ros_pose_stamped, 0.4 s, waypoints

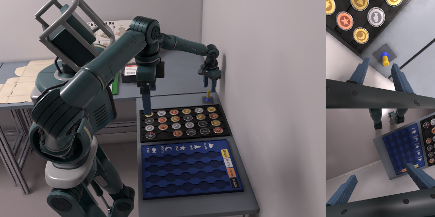R 318 -152 518, 0 0 -100, 0 100 0, 110. L 531 540 97, 0 -1 -100, -63 77 0, 50. Base. Camera 437 -905 1059, -9 79 -61, 100 8 -4
right_pose: {position: {x: 0.3181, y: -0.1519, z: 0.5177}, orientation: {x: 0.000, y: 1.000, z: 0.000, w: 0.000}}
right_gripper: {position: 0.1100}
left_pose: {position: {x: 0.5308, y: 0.5401, z: 0.0974}, orientation: {x: 0.337, y: -0.942, z: 0.002, w: 0.002}}
left_gripper: {position: 0.0496}
base: {forward: 0.0000, left: 0.0000, turn_left: 0.000}

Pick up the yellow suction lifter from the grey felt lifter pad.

right_pose: {position: {x: 0.3179, y: -0.1521, z: 0.5176}, orientation: {x: 0.000, y: 1.000, z: 0.000, w: 0.000}}
left_pose: {position: {x: 0.5304, y: 0.5490, z: 0.0974}, orientation: {x: 0.347, y: -0.938, z: 0.001, w: 0.001}}
